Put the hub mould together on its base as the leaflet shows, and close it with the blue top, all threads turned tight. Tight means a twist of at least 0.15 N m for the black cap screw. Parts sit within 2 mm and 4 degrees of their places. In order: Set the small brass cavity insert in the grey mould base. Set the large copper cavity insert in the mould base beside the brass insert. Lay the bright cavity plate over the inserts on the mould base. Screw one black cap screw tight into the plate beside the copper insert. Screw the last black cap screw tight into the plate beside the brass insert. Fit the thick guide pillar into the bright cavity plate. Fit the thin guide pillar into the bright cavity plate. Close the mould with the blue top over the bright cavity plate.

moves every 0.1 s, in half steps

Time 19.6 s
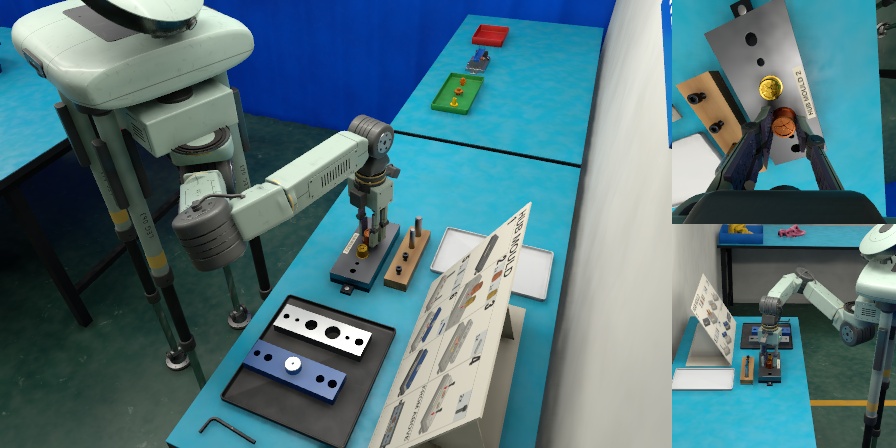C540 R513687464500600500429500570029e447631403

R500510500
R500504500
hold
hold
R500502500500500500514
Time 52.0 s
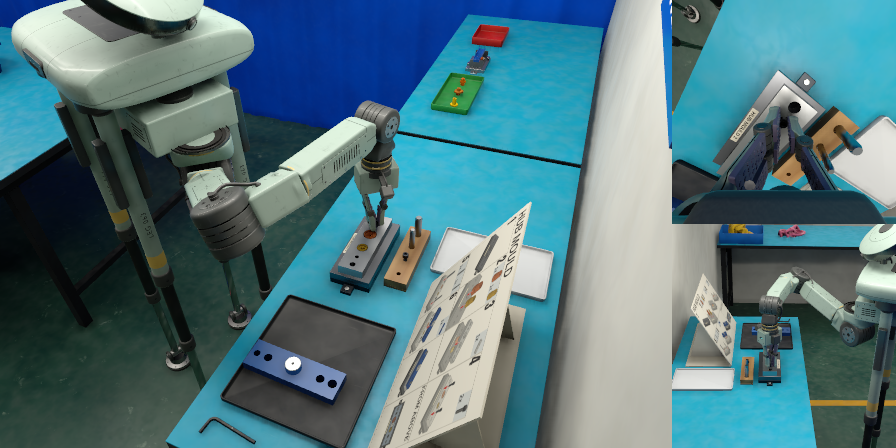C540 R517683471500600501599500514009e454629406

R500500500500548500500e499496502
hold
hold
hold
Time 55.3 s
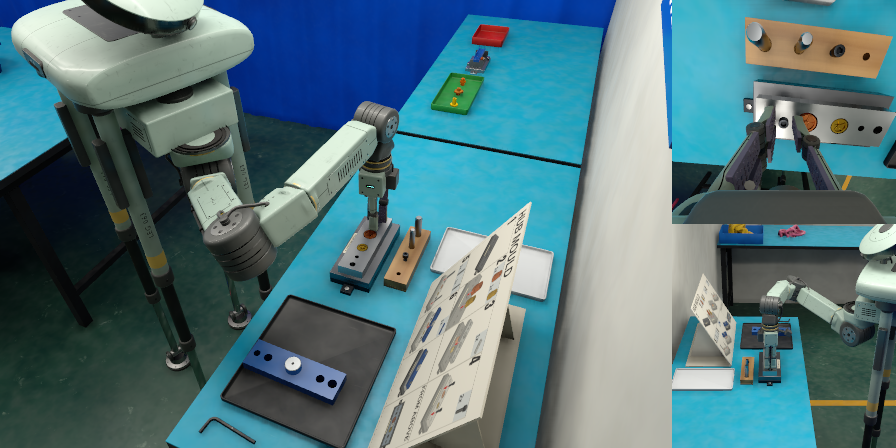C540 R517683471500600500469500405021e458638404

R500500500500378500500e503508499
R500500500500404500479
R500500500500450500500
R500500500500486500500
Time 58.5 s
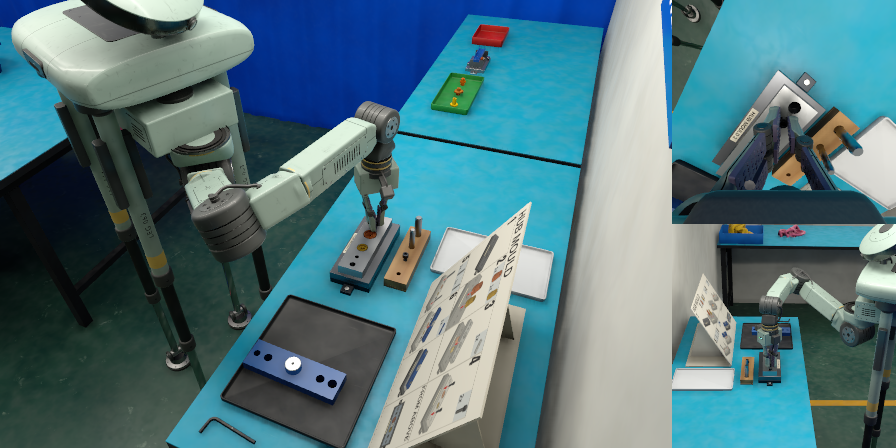C540 R517684471500600500599500514009e454629406

R500500500500548500500
hold
hold
R500500500500500500512
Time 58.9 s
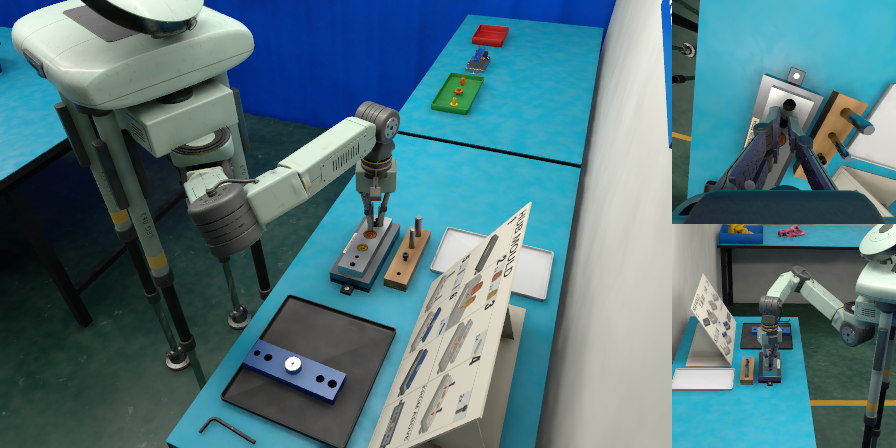C540 R517684471500600501600500492009e453627407

hold
hold
hold
R500500500500492500500
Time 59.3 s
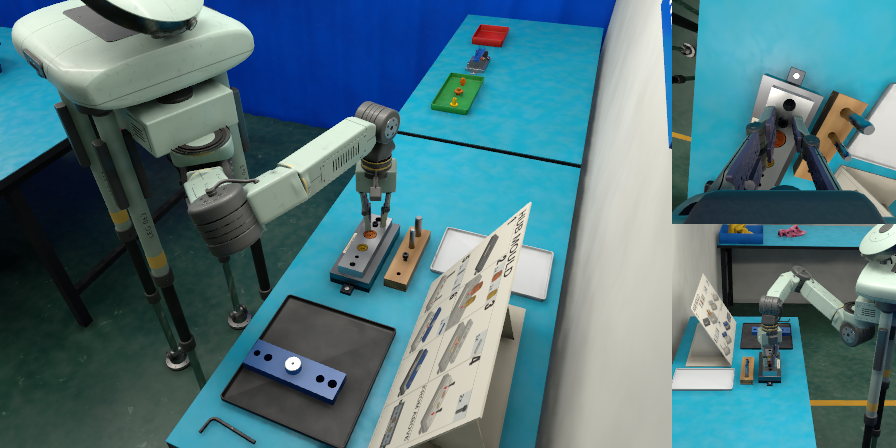C540 R517684471500600501600500492021e453627407

R500500500500452500500e513528494
R502500501500408500500
R499502502500384500500
R499502502498380499500
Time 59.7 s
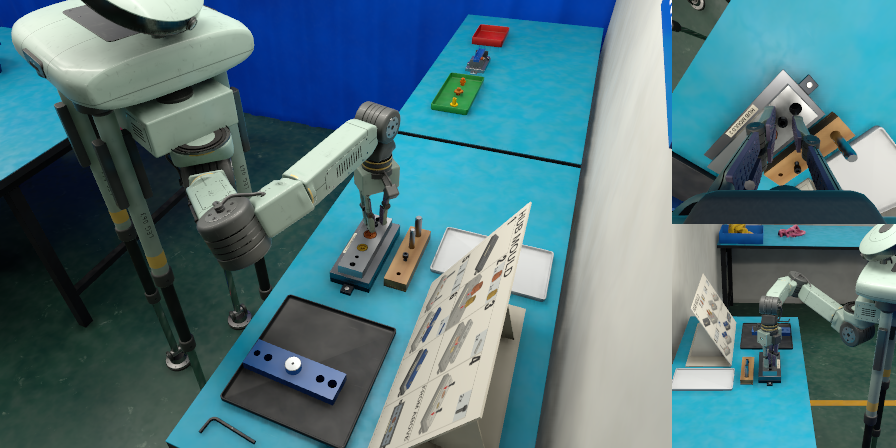C540 R517684471500600501589500545021e456634405

R499500502498378499500e511524497
R500500500500378500500e508520498
R498500499500378500500e500502500
R500500500500378500500e501506498
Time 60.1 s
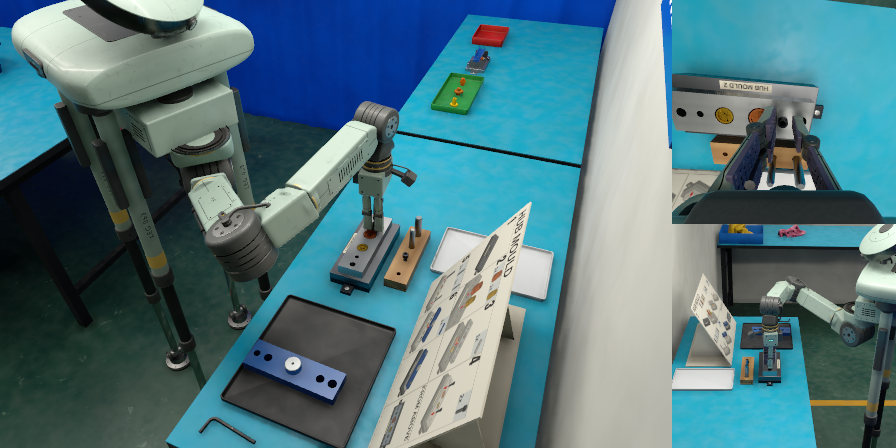C540 R517684472500600500533500595021e458638404

R498500499500380500500e497494501
R500500500500380500500e502502501
R498500499500382500500e497496501
R500500500500380500500e502502501
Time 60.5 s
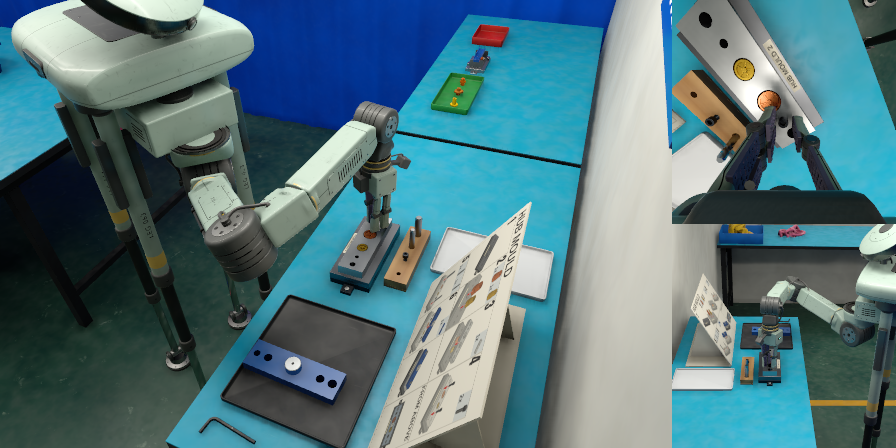C540 R517684472500600500439500580021e458638404

R498500499500380500500e496494500
R500500500500378500500e501506498
R501500498500380500500e497494501
R501500498500378500500
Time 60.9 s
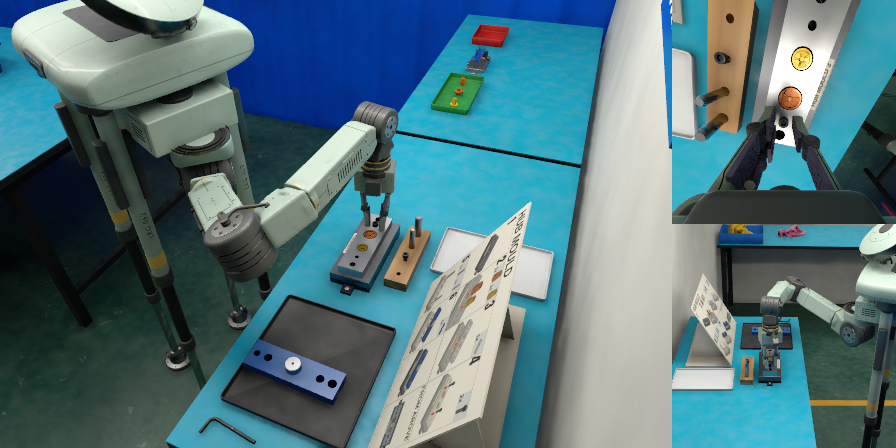C540 R517684471500600500400500505021e458638404

R498500499500380500500e499496502
R500500500500380500500e501506498
R501500498500378500500e497492501
R502500501500378500500e503506499
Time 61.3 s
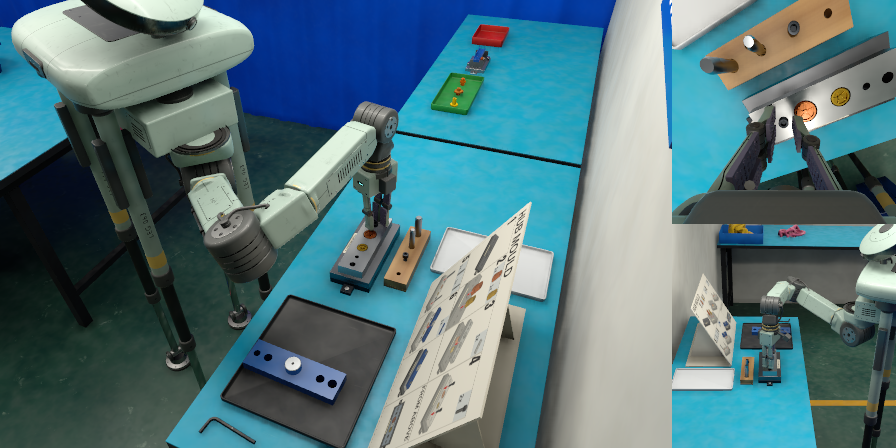C540 R516684471500600500424500435021e458639404

R501500498500380500500e499494502
R500500500500378500500e503506499
R501500498500378500500e499494502
R502500501500386500479
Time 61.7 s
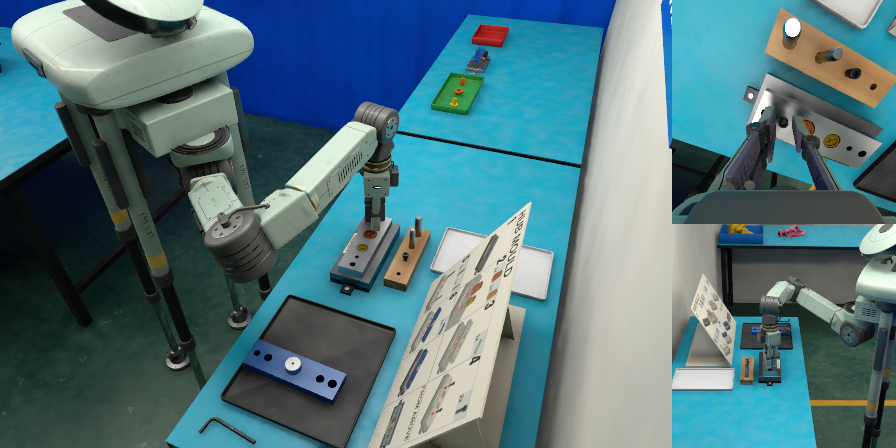C540 R517684471500600501512501401021e458639404

R500500500500428500500
R500500500500472500500
hold
hold
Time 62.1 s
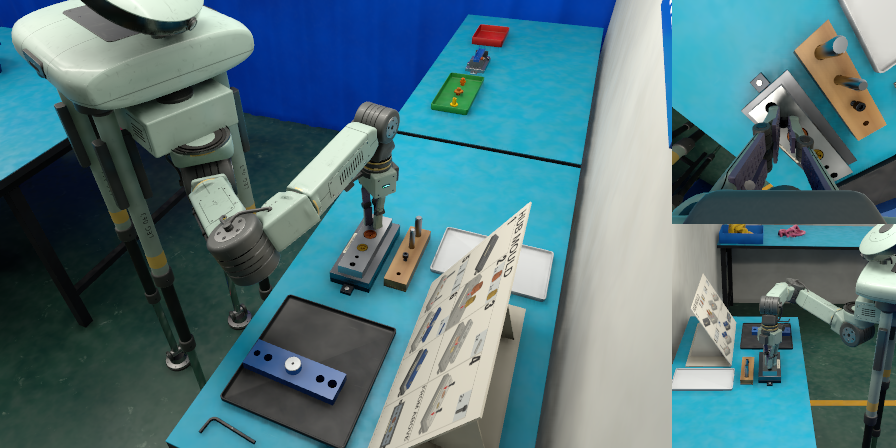C540 R517684471500600500544500410010e459641404

hold
R500500500500508500500
R500500500498546499500e489472503
R500500500498590499500
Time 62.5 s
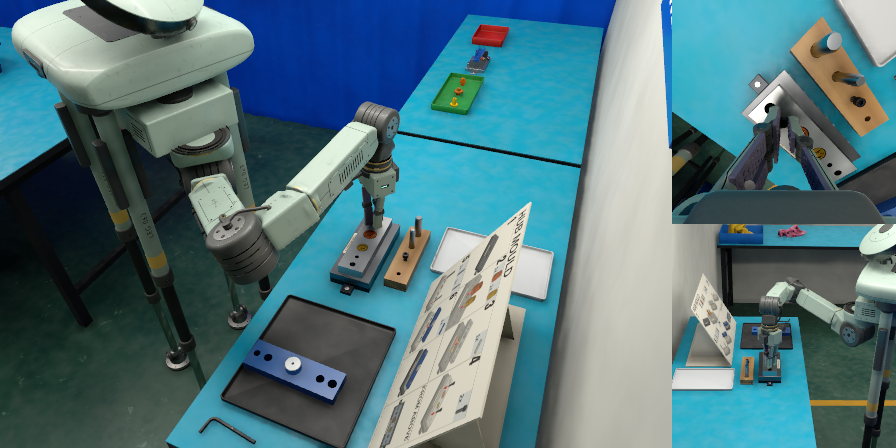C540 R517684471500600500531500405009e458639404

R500500500500612500500
R500500500500616500500
R500500500500616500500e486464508
R500500500500618500500e492480505
